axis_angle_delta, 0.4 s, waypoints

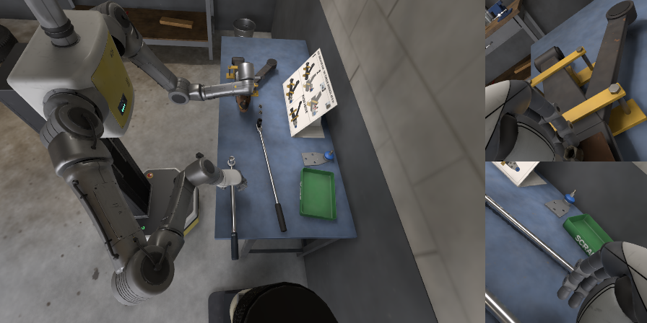R 486 -227 145, 0 0 -100, 99 17 0, 43, tips 14 21 134, 25 81 135, 7 80 136, -11 81 131. L 593 382 101, 1 -1 -100, 7 -100 1, 8, tips 17 -39 133, 26 -66 135, 7 -59 134, -11 -44 67. Base. Camera 443 -614 1025, 10 49 -87, 99 -8 7

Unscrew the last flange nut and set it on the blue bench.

right position: 0.1 0.0 -0.1; gripper: 4.3; thumb: 0.0 -0.1 0.0; middle: 0.0 0.0 0.0; ring: 0.0 0.0 0.0
left position: 0.2 -0.1 0.0; rotation: 0.02 0.01 1.00 31.1; gripper: 0.0; thumb: 0.1 -1.7 -0.7; index: -0.1 0.7 -0.2; middle: 0.0 0.6 -0.3; ring: 0.0 -0.1 -0.4
base: 0.0 0.0 0.0
